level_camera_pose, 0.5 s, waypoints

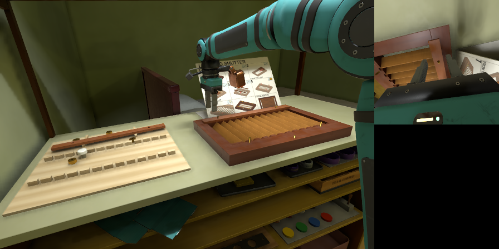R 85 240 789, 0 100 0, -32 0 95, 46. Base. Camera 346, -2 37 93, 100 7 0
R521560447500600500468500595046 B500500500

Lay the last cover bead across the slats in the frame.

R469560439500600500466500594046
